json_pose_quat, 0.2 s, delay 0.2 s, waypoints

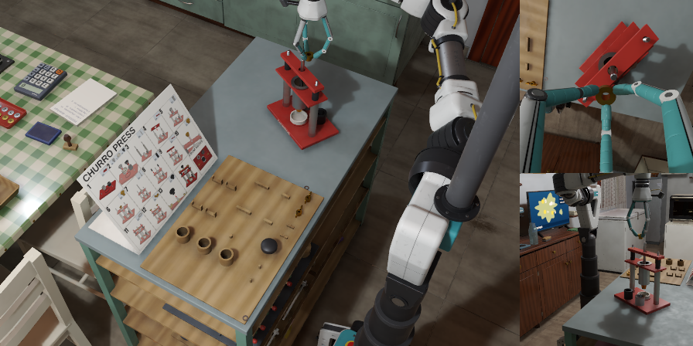R 532 -483 320, -1 1 -100, -27 -96 0, 23, tips 0 -18 198, 15 8 199, -15 9 199. Base. Camera -22 767 1461, 31 -54 -78, -87 -50 0
{"arm": {"position": [0.532, -0.483, 0.320], "rotation": [0.002, -0.991, 0.134, 0.006], "gripper": 0.023, "thumb": [0.000, -0.018, 0.198], "index": [0.015, 0.008, 0.199], "middle": [-0.015, 0.009, 0.199]}, "base": [0.000, 0.000, 0.000]}

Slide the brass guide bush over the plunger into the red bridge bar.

{"arm": {"position": [0.534, -0.496, 0.314], "rotation": [0.001, -0.991, 0.135, 0.000], "gripper": 0.008, "thumb": [0.000, -0.006, 0.195], "index": [0.001, -0.004, 0.193], "middle": [-0.001, -0.002, 0.193]}}
